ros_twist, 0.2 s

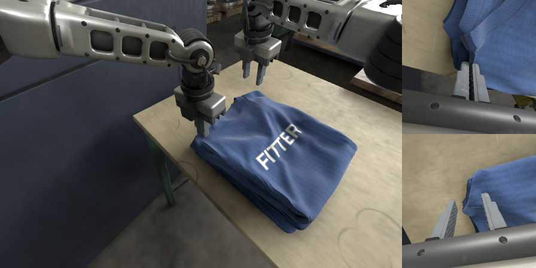R 621 -155 942, 11 -14 -98, -76 -65 0, 39. L 447 -5 893, -2 -9 -100, -66 -75 8, 3. Base. Head 0 49. Camera 118 0 1256, 66 0 -75, 0 -100 0

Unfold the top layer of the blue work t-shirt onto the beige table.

right_twist: {linear: {x: -0.014, y: 0.050, z: -0.034}, angular: {x: 0.00, y: 0.04, z: 0.00}}
right_gripper: {position: 0.039}
left_twist: {linear: {x: 0.000, y: 0.000, z: 0.000}, angular: {x: 0.00, y: 0.00, z: 0.00}}
left_gripper: {position: 0.002}
cmd_vel: {linear: {x: 0.000, y: 0.000}, angular: {z: 0.00}}
head: {pan: 0.00, tilt: 0.00}
